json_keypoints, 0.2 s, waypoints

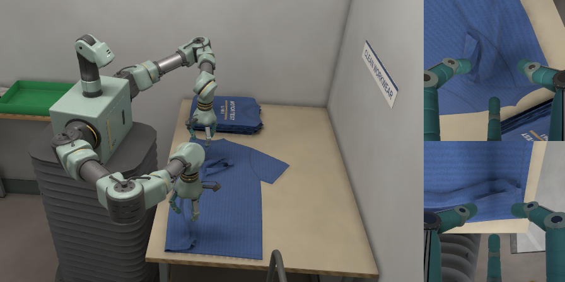R 422 -182 929, 0 0 -100, -35 -94 0, 50, tips 0 -33 146, 28 16 146, -29 16 146. L 378 214 950, 1 0 -100, -100 1 -1, 66, tips 0 41 147, 36 -20 146, -36 -21 147. Base. Camera 680 -1142 1936, -16 80 -58, 97 22 4
{"right": {"points": [421.9, -181.3, 1049.3, 434.0, -148.9, 929.1, 409.2, -214.5, 929.4], "thumb": [0.0, -33.2, 146.2], "index": [28.3, 16.3, 146.5], "middle": [-28.9, 16.3, 146.2]}, "left": {"points": [376.8, 213.9, 1069.8, 334.3, 214.7, 949.5, 420.8, 214.0, 950.0], "thumb": [0.0, 41.1, 146.8], "index": [35.6, -20.5, 146.5], "middle": [-36.0, -20.8, 146.7]}, "base": [0.0, 0.0, 0.000]}

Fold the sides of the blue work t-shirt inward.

{"right": {"points": [423.8, -182.4, 1049.1, 432.7, -156.0, 929.0, 414.0, -209.6, 929.2], "thumb": [0.0, -26.2, 144.2], "index": [19.3, 11.3, 143.5], "middle": [-19.9, 11.3, 143.2]}, "left": {"points": [381.7, 216.2, 1069.6, 343.8, 217.9, 949.4, 420.8, 215.3, 949.8], "thumb": [0.0, 36.1, 146.8], "index": [31.6, -18.5, 146.5], "middle": [-32.0, -17.8, 146.7]}, "base": [0.2, 0.0, 0.000]}
